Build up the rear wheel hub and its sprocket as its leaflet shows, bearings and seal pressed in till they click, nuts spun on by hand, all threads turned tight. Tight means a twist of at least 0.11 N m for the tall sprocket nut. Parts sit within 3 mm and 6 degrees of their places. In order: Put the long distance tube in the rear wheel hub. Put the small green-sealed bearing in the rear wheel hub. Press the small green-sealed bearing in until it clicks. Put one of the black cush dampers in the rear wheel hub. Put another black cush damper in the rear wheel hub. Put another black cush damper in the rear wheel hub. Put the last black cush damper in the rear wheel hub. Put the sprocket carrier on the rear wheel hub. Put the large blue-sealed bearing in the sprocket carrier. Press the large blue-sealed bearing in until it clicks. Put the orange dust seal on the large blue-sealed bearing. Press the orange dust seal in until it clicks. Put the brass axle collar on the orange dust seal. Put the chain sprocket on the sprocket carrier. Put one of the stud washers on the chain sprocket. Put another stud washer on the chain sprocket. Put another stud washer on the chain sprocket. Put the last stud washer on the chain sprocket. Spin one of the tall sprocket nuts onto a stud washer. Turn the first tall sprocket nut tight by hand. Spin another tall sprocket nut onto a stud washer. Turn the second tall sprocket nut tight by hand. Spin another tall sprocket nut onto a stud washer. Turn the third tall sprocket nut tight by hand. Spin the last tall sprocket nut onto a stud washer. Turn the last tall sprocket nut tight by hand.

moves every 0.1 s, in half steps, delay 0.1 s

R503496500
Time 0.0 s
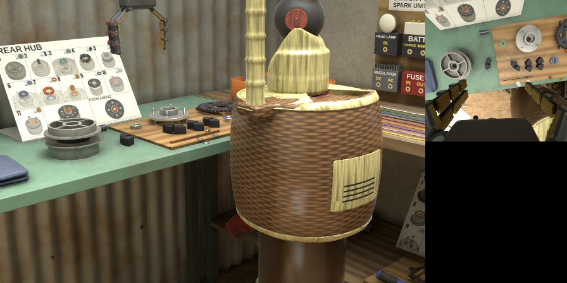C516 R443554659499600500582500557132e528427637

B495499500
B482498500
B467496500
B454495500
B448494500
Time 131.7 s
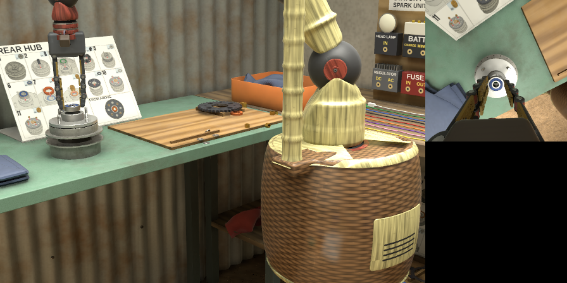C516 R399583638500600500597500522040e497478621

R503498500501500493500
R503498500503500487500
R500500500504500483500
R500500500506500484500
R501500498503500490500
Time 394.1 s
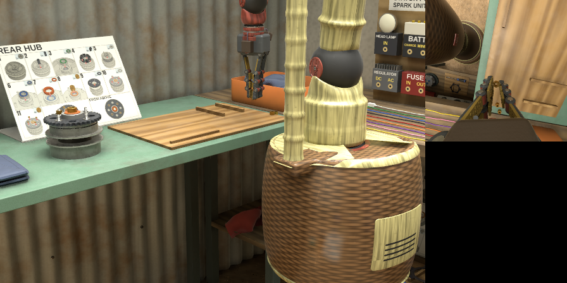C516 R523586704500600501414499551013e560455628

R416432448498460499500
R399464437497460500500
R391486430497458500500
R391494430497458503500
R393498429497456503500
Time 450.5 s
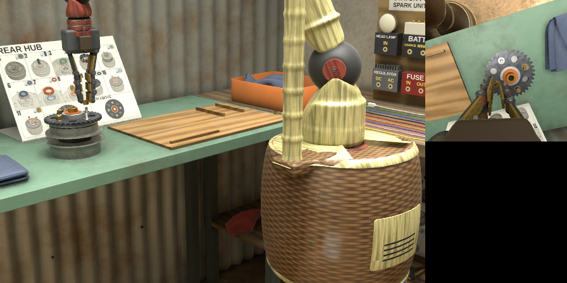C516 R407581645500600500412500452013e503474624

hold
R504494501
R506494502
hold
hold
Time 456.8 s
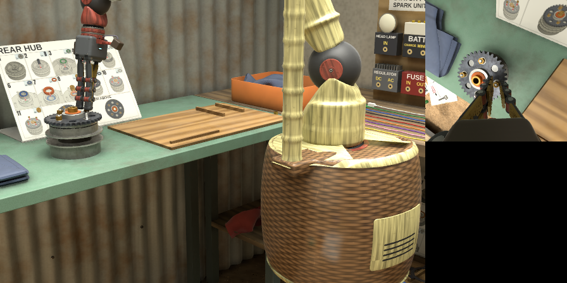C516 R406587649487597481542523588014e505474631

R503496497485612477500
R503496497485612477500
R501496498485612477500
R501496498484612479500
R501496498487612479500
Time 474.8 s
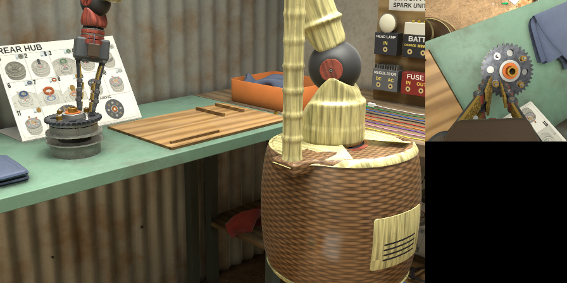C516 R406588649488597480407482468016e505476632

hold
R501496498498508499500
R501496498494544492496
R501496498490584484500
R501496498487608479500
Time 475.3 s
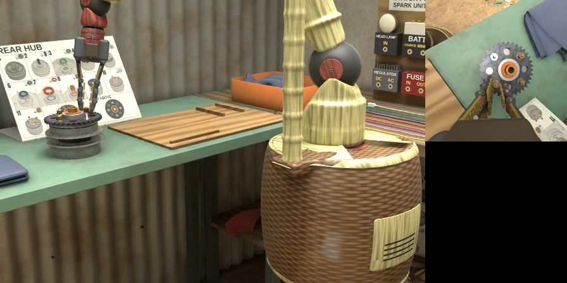C516 R406588649488597480401487497014e505476632

R503496500487612479500
R503496500487612479500
R503496500485612477500
R501496498485614477500
R501498498486614476500
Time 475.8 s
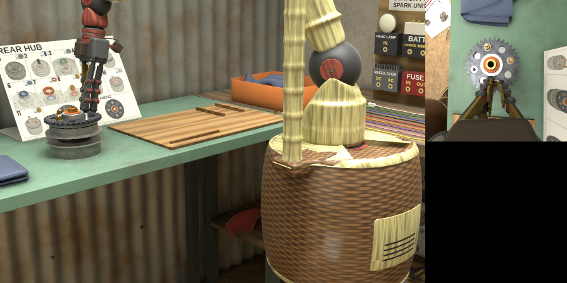C516 R406588649487597480445510583014e505475632

R501498498486612476500
R501498498485610477500
R501498498485612477500
R503498497487612479500
R503498497487612479500
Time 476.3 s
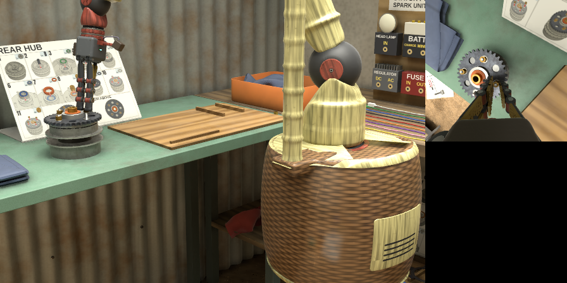C516 R406588649488597481543523587014e505475632

R503498497485612477500
R501500498485612477500
R501500498485612477500
R503498497487612479500
R503498497487612479500
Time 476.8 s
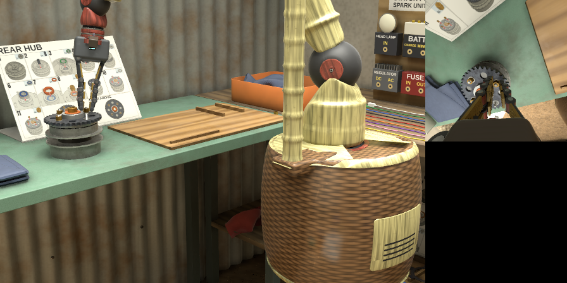C516 R406588649488597480599514507014e504474632

R501498498485612477500
R503498500485612477500
R503498500487612479500
R504498498487612479500
R504498498485612477500
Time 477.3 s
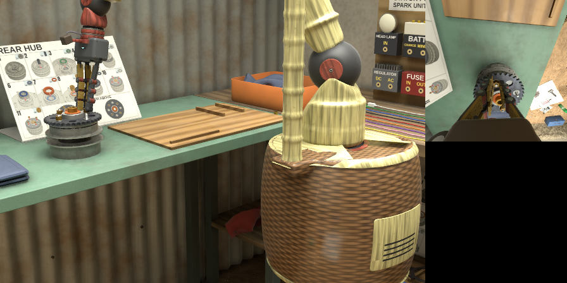C516 R406588649487597480559492419014e505474632

R504498498485612477500
R504498498486612476500
R504496498487604479500
R504496498490566487500
R504496498497526495500
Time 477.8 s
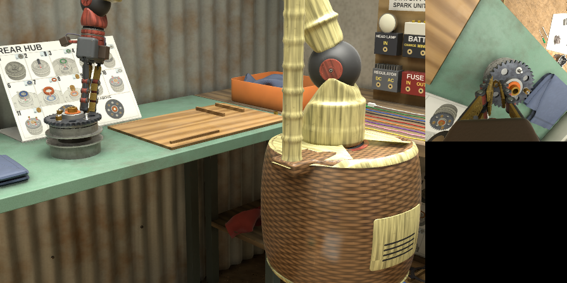C516 R406588649487597480473477406014e505473632

R504496498498504499500
hold
hold
R503496500500500500510
R503496500500500500506
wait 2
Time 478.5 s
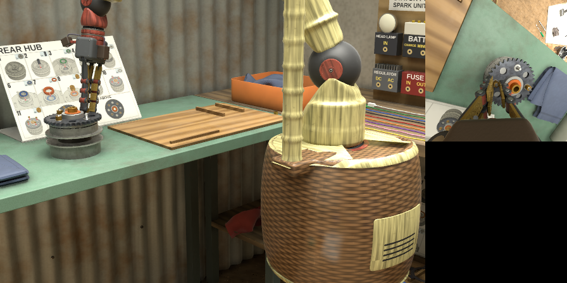C516 R406588649487597481471478407015e504474632

hold
hold
R503498497500492503500
R503494497505452509500
R504490498512410517500
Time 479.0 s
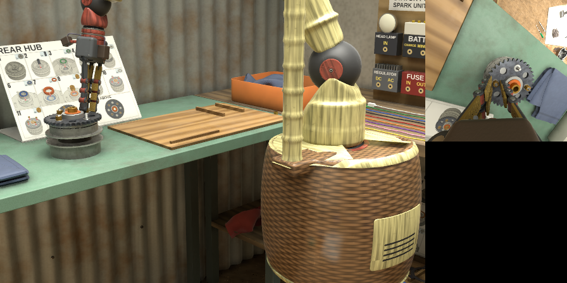C516 R406588649487597480484478404020e505474632

R503488500514386524500
R503488500515382526500
R503492500515382526500
R503494500514382524500
R503496500514382524500
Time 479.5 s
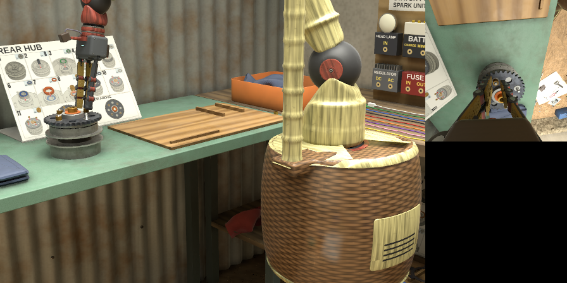C516 R406586648487597480571495430020e505473631

R503496500514382524500
R503496500515382526500
R503494500515382526500
R503496500515382526500
R503496500515382526500
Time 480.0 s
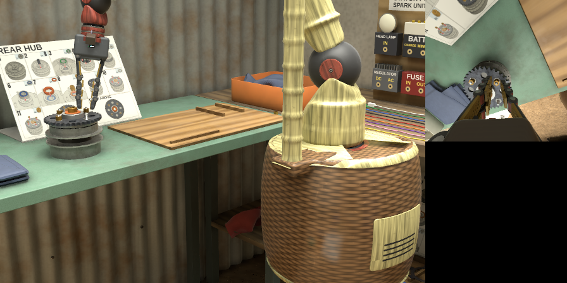C516 R406586649487597480594518528020e505474631

R503498500515382523500
R503496500515382523500
R503496500514382524500
R503496500515382526500
R503496500515382526500
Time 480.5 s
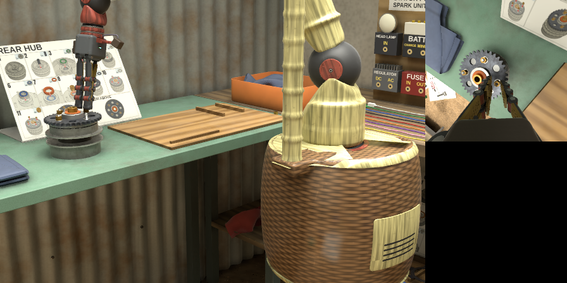C516 R406586649487597480516522596020e505474632

R504496498515382526500
R503498500514382524500
R503500500515382526500e488506505
R503504500515382526500
R503504500515382526500
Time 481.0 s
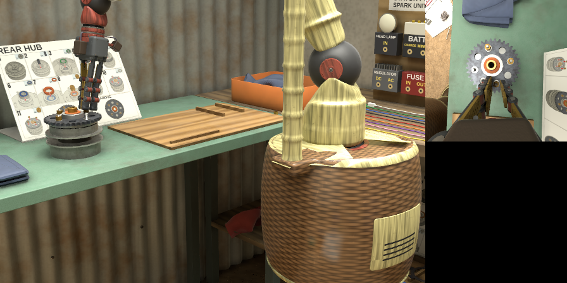C516 R406587649487597480421502561020e505475632

R504504498516382524500
R503498500515390523491
R503498500508428515500
R503498500
hold
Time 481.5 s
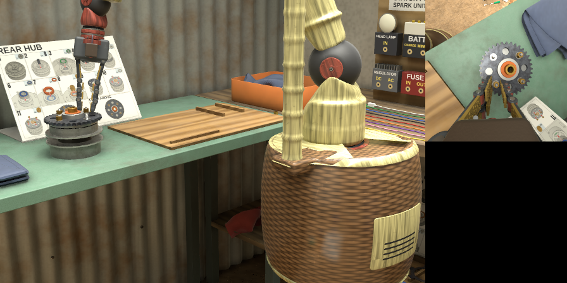C516 R406588649487597480403483481015e505475632

R503496500500500500500
hold
R503496500500508500496
R503496500495546491500
R504496498488590483500
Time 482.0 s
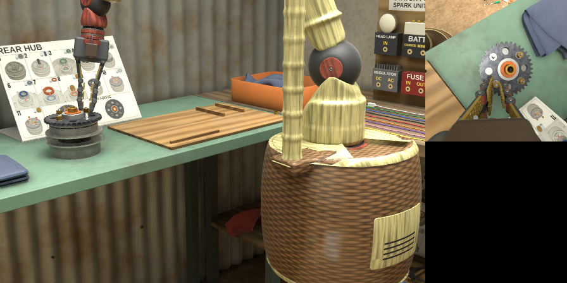C516 R406588649487597480401486493014e505475632

R503496500485612477500
R503498500485616477500
R504498498485616474500
R504498498485618474500
R501498498485618474500
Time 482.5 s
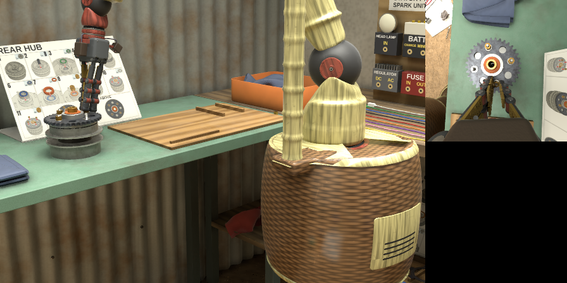C516 R406588649487597480443509582014e505475632

R501498498486618476508
R503498497486618476506
R503498497486618476500
R501498498484616476500
R501498498484616476500
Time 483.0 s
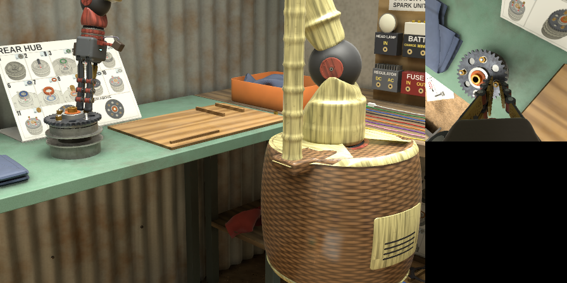C516 R406588649488597481545523586014e505474632

R501498498484618476500
R501498498485618477500
R503498497485618477500
R503498497485618477500
R501498498485618477500
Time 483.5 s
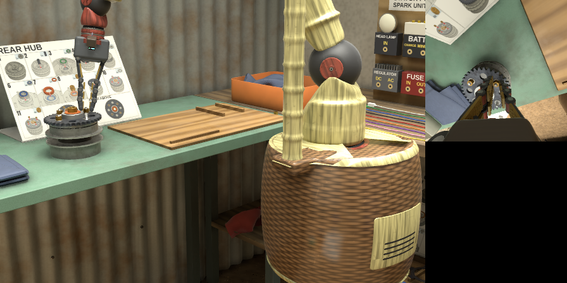C516 R406588649487597480599513499014e504474632

R501498498485618477500
R503498500486618476500
R503498500485616474500
R503498500484618476500
R501498498485618477500
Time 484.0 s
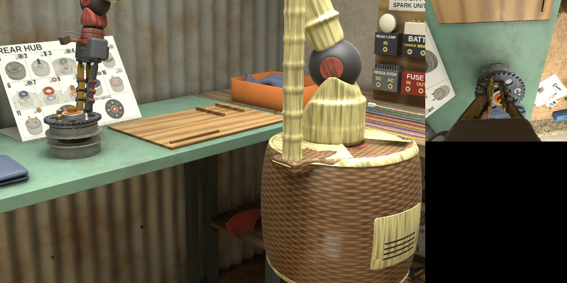C516 R406588649488597480557490419014e504474632

R501496498488618477500
R501498498488610477500
R501498498492572485500
R504498498
hold
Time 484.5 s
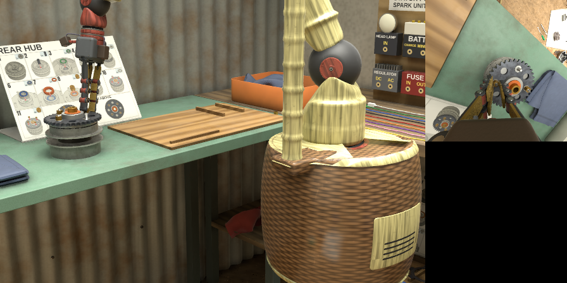C516 R406588649487597481475478406015e504473632

hold
R504498498499500502510
R504498498499500502506
hold
hold
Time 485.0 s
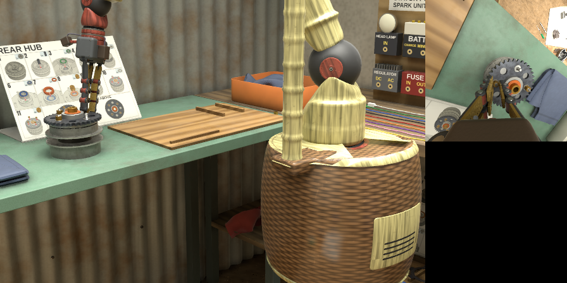C516 R406588649487597480475478406015e504473632

hold
R503496500
hold
hold
R504492498506470508500
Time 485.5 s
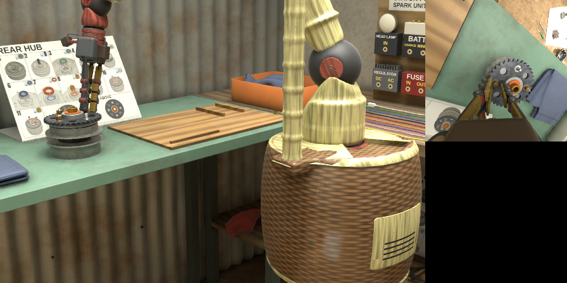C516 R406588649487597480475477406021e504473632

R504490498513442516500
R504490498516430518500
R504492498519430518500
R503498500519430518500
R504502498520428517500
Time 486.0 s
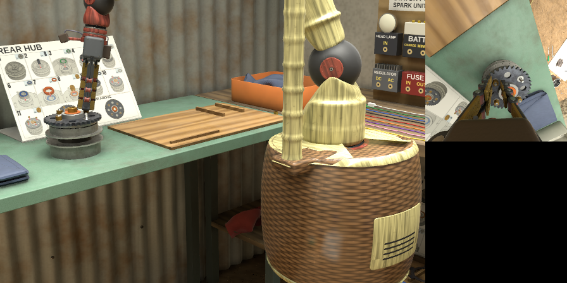C516 R406587648482597485533492406021e507471630

R503502500518428515500
R504500498520434514488
R504498498514458509500
R504494498505484504500
R503496500
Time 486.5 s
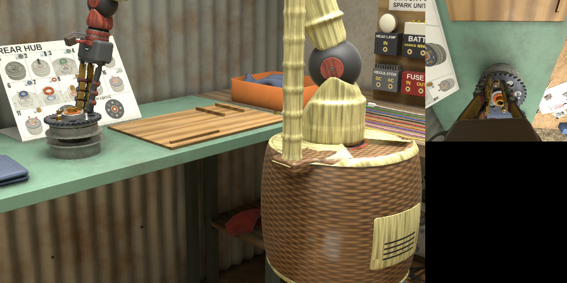C516 R407588648479597490571508430016e509470628

hold
hold
hold
hold
R503498500500504500500
R503498500496518499490
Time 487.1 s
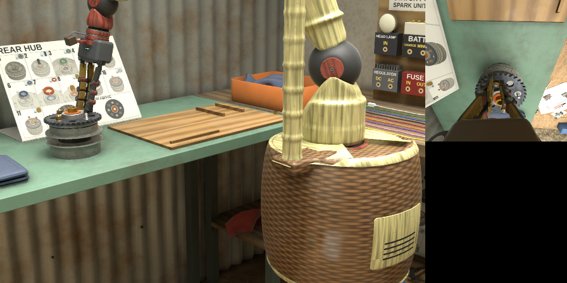C516 R406588648479597489571507430014e509470628

R503498500493534496500
R503496500491544495500
R501496498491546495500
R501496498491546495500
R501496498491544495500
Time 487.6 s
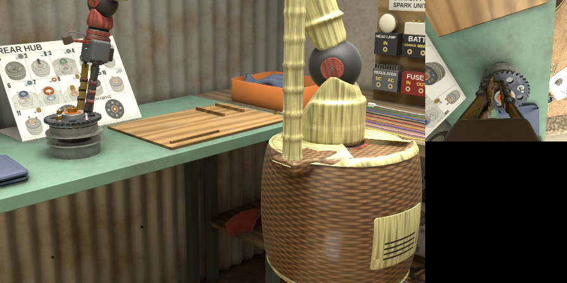C516 R407588648479597489541499409013e509470628

R502496501491544495500
R502496501491542498500
R503496500496528499500
R503496500497512500500
hold
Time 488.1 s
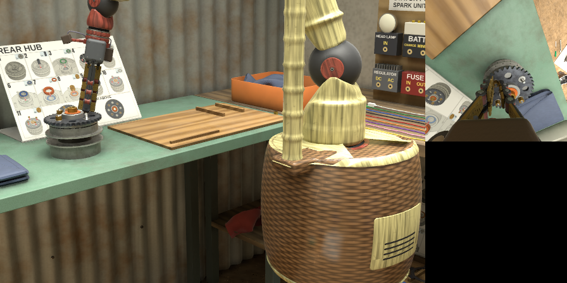C516 R407588648479597490515493401013e509470628

hold
R503496500500500500510
R503496500500500500508
hold
hold
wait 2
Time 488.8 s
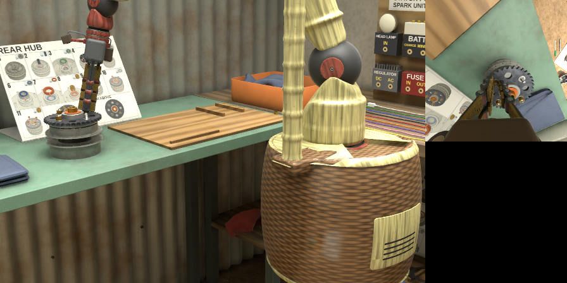C516 R407588648479597489515492401017e509470628

hold
hold
R501492498503472503500
R501488498507442504500
R502490501509428505500
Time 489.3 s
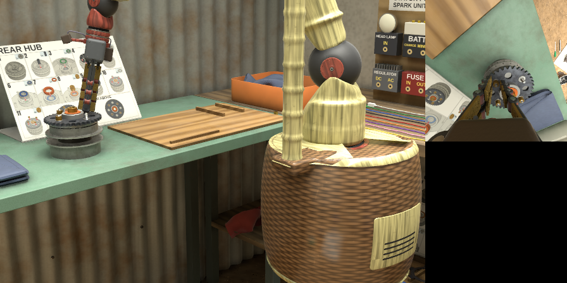C516 R406587648480597488527494404021e509470629

R502494501508428506500
R504500501506430505500
R503502500505430507500
R503504500506428508500
R502500501505432509487
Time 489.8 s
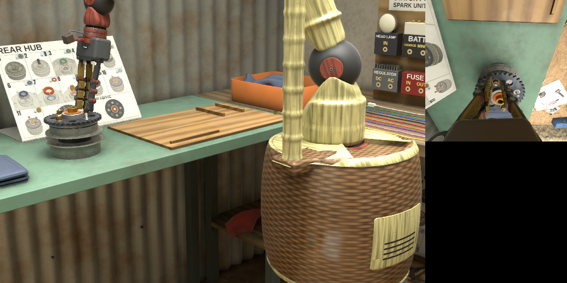C516 R406588648484597483579503439021e506472631

R502496501503458505500
hold
R505496494500498500500
hold
R504498495
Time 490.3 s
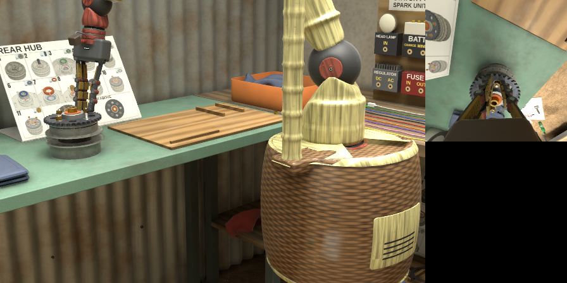C516 R406588649485597482592506461014e506473631

hold
hold
R503498500500504500500
R503498500497520497500
R503498500494538492500
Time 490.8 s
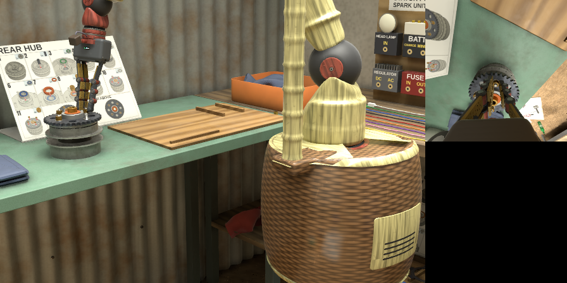C516 R406588649486597482591506460013e506473631

R503498500492550491500
R503498500492552491500
R503498500494552492500
R503498500493548489500
R503498500495532493500
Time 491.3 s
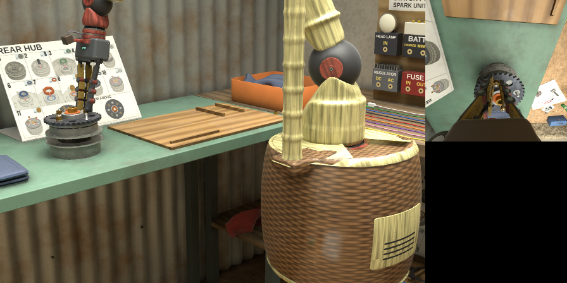C516 R406588649485597481567496425014e505473631

hold
hold
R501498498500500500510
R503498500500500500508
hold
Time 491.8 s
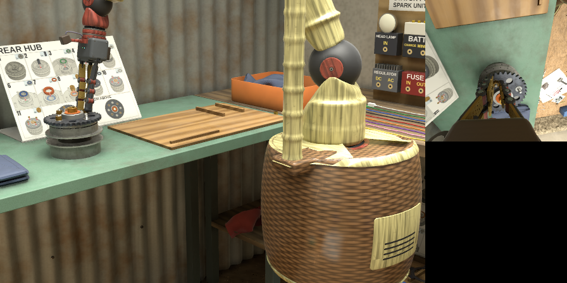C516 R406588649486597481559493419013e505473631

hold
hold
hold
hold
R501496498
hold
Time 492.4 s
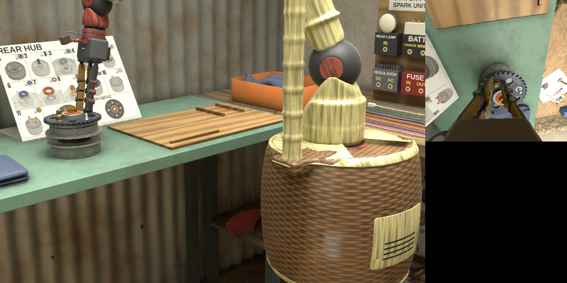C516 R406588649486597481559493419021e505473631

hold
hold
R503492500505468507500
R503488500508436512500
R503488500510420516500
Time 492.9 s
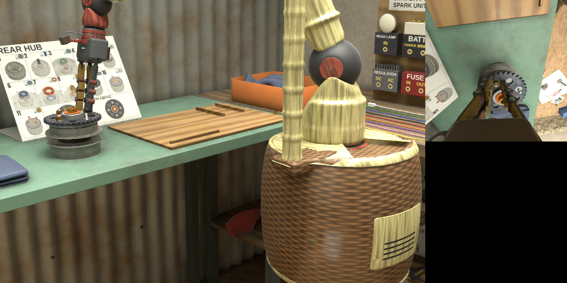C516 R406587649486597481570496429021e505473631

R503494500510420516500
R503500500510420516500
R503504500510420513500
R503502500510420513500
R503500500508426515491
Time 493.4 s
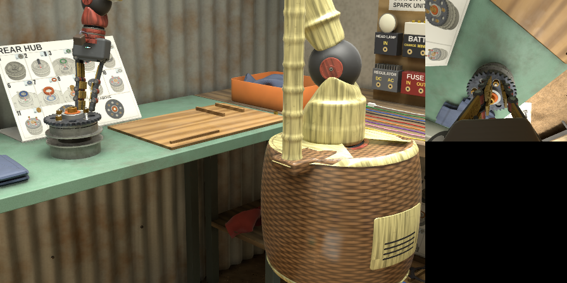C516 R406588649487597481599512493021e505474632

R504500498505452509500
R505500497502480504500
hold
hold
hold
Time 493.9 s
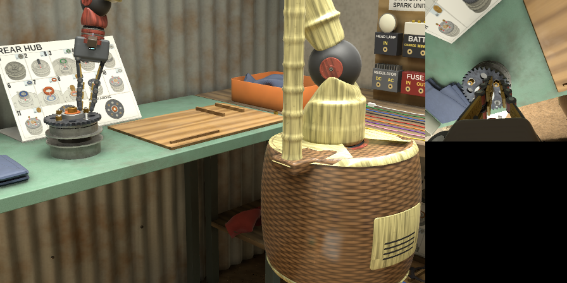C516 R406588649487597480596518522014e505474632

R503498500500502500496
hold
R504498498500508497500
R504498498495544491500
R503498500488584483500
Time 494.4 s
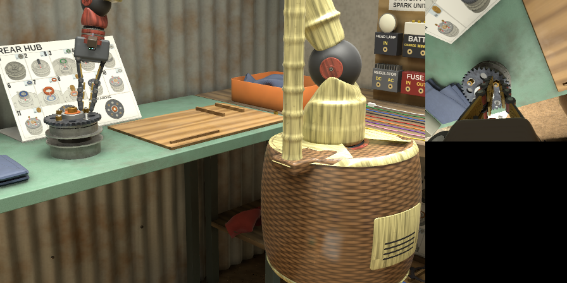C516 R406588649487597480597516517014e505474632

R501498498487606479500
R501498498488612477500
R501498498488612477500
R503498500487610479500
R503498500485610477500
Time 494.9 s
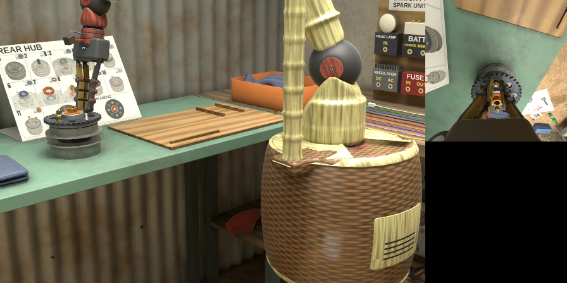C516 R406588649487597480571495430014e504474632

R504496498485612477500
R503496500487612479500
R503496500488604480500
R503496500493566486500
R503498500497526495500
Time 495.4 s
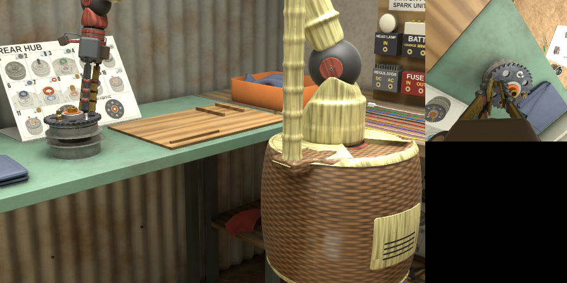C516 R406588649487597480484478404014e504473632

R503498500498504499500
hold
hold
R504498498500500500510
R504498498500500500507
hold
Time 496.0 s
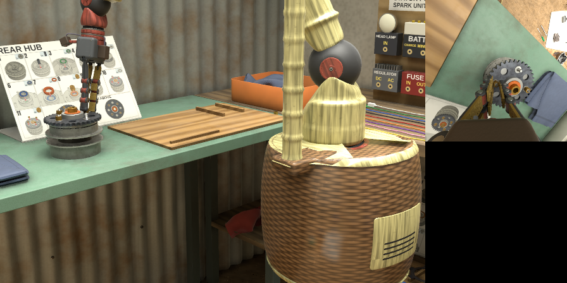C516 R406588649487597480479478405014e504473632

hold
hold
hold
hold
hold
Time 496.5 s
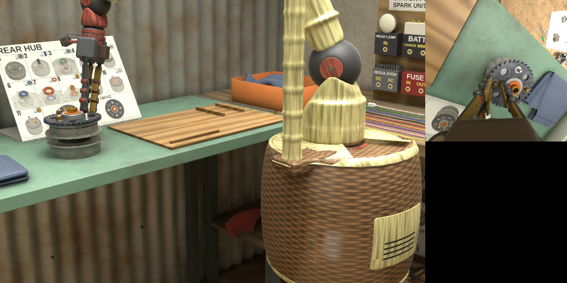C516 R406588649487597480479478405021e504473632

R501492498506472508500
R501488498513444516500
R504490498516430518500
R506492499516430518500
R503498500519430518500
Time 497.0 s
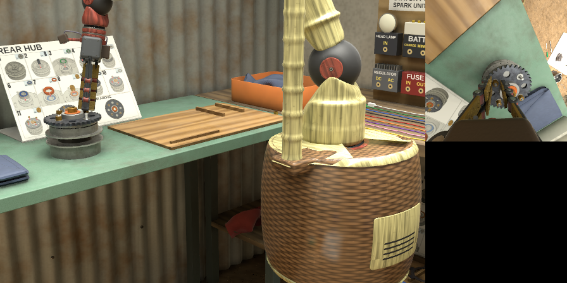C516 R406587648485597483518486403021e506472631

R503502500519430518500
R504502498518430515500
R504498498517436514488
R503496500512460510500
R503496500505484504500
